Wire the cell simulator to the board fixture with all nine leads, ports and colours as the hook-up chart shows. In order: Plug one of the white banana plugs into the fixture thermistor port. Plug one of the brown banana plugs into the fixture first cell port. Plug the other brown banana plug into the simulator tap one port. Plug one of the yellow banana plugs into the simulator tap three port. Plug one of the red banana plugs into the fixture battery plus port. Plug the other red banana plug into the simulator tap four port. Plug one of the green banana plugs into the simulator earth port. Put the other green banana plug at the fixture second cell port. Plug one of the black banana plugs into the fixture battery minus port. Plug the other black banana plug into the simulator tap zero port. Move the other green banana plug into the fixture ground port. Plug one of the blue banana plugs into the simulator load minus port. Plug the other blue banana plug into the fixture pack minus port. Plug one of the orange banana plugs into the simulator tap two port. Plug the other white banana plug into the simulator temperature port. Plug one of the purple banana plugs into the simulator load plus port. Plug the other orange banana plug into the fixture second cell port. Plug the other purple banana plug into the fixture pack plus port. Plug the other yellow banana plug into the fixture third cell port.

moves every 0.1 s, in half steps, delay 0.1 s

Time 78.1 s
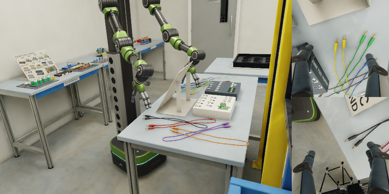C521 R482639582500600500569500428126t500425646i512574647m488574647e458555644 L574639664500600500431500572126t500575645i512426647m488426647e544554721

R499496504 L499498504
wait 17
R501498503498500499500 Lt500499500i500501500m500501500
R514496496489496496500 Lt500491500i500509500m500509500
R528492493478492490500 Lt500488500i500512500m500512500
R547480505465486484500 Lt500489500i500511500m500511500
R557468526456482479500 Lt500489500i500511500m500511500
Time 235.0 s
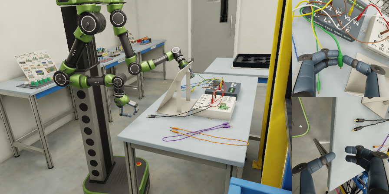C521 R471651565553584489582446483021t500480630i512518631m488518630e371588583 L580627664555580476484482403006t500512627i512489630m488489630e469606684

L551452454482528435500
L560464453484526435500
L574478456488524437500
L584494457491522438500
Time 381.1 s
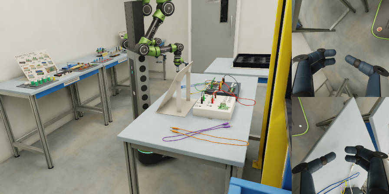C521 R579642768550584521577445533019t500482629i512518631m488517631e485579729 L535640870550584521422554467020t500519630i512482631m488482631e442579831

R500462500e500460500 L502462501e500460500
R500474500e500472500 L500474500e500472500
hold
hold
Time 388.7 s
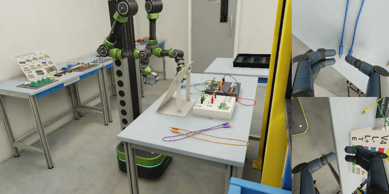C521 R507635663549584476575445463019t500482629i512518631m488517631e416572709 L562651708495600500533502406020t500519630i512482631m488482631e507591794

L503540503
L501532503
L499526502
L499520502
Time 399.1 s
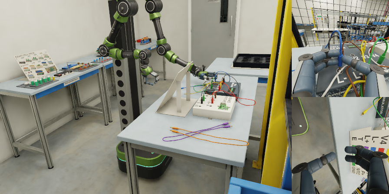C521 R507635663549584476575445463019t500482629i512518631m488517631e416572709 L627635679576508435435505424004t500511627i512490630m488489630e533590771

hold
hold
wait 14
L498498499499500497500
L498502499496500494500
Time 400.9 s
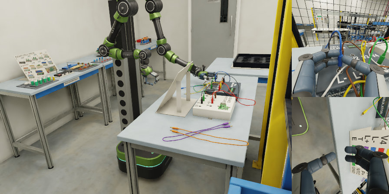C521 R507635663549584476575445463019t500482629i512518631m488517631e416572709 L627635679576508435435505424004t500511627i512490630m488489630e533590771

L498504499495500490500
L497508501
L497510501497500495500
L497512501
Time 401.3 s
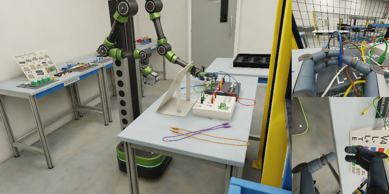C521 R507635663549584476575445463019t500482629i512518631m488517631e416572709 L627636679576503435435506424004t500511627i512490630m488489630e534589770

L497512501
L499508502
hold
hold
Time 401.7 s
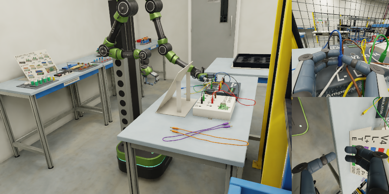C521 R507635663549584476575445463019t500482629i512518631m488517631e416572709 L627638679576502435435506424004t500511627i512490630m488489630e536589769

hold
L497502501506500508500t500488492i500510494m500511494
L497502503509500511500t500487492i500511494
L496506505509500511500m500512494
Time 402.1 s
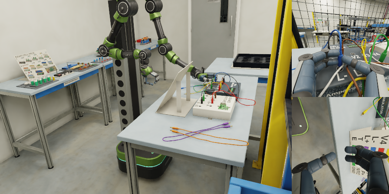C521 R507635663549584476575445463019t500482629i512518631m488517631e416572709 L627638679576503435435506424004t500510627i512490630m488489630e536589769

L497510503t500489493i500510495m500511494
L497516503t500491495i500509495m500509495
L497522503t500494497i500507496m500507496
L497522501t500496498i500505497m500505497
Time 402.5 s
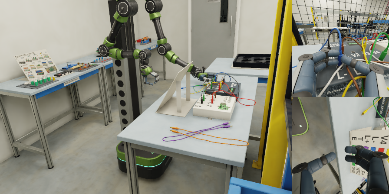C521 R507635663549584476575445463019t500482629i512518631m488517631e416572709 L627639680576509435435506425003t500509627i512490630m488489630e534589770

L497526503t500498500i500503498m500503498
hold
L497518501
Li500504498
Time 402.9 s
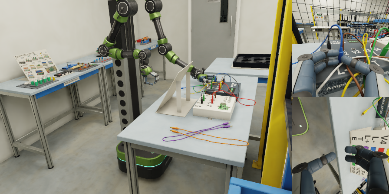C521 R507635663549584476575445463019t500482629i512518631m488517631e416572709 L626643680576509435435506425003t500510627i512489630m488490630e536589769

Lt500497499i500505498m500504499
hold
Lt500496498m500505498
L501502498
L501500498t500495497i500506497m500506497
L501496498
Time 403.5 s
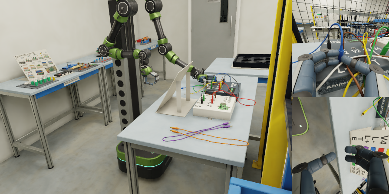C521 R507635663549584476575445463019t500482629i512518631m488517631e416572709 L626643680576509435435505425003t500510627i512489631m488490630e536589769

L501494498
Lt500494496i500507496m500507496
hold
Lt500493496i500508496
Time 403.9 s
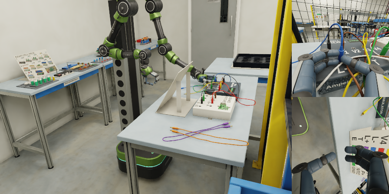C521 R507635663549584476575445463019t500482629i512518631m488517631e416572709 L626642680576510435435505425003t500510627i512489631m488490630e535589769

hold
Lt500492495i500509495m500508495
hold
Lt500495497i500505497m500505497
L500496500t500502501i500499499m500499499
L503488497503500503500t500507502i500495500m500494500
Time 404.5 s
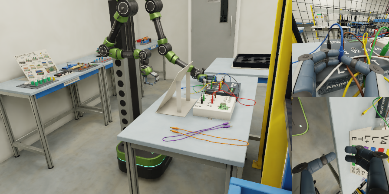C521 R507635663549584476575445463019t500482629i512518631m488517631e416572709 L626642680576510435435505425003t500510627i512489630m488490630e535589769

L506478496504500506500t500509503i500494501
L506478496504500506500t500508503i500494501
L502488501503500503500t500504501i500497500
Lt500501500i500499500
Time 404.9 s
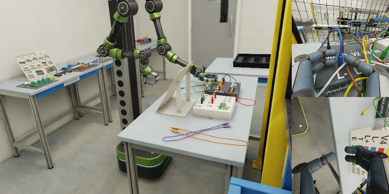C521 R507635663549584476575445463019t500482629i512518631m488517631e416572709 L627639679575513435434505425017t500518630i512483631m488484630e534589770

Lt500499500
Lt500499500
Lt500496500i500504500m500504500
Lt500495500i500505500
Lt500495500i500505500m500505501
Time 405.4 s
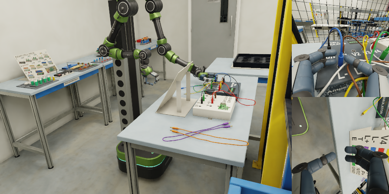C521 R507635663549584476575445463019t500482629i512518631m488517631e416572709 L627639679575514435434505425014t500516630i512485631m488485630e534589770

Lt500495500i500505500m500505501
Lt500500499i500505500m500505500
Li500505499m500500499
Lt500495497i500502498m500503498
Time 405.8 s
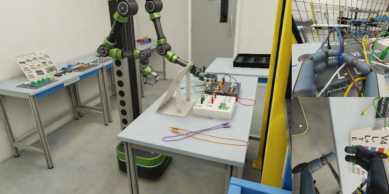C521 R507635663549584476575445463019t500482629i512518631m488517631e416572709 L627639679575514435434505425008t500514630i512490631m488489632e533589770

Lt500491495i500502497m500504497
Lt500489494i500505496m500507496
hold
hold
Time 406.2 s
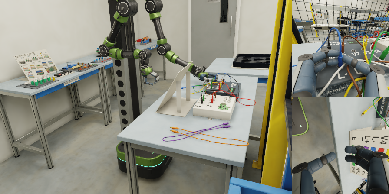C521 R507635663549584476575445463019t500482629i512518631m488517631e416572709 L627639679575514435434505425005t500512629i512490630m488489630e534589770

L500500500t500487492i500509495m500510495
L500502500t500485490i500511494m500512493
L499508502
L499514502
L499520502
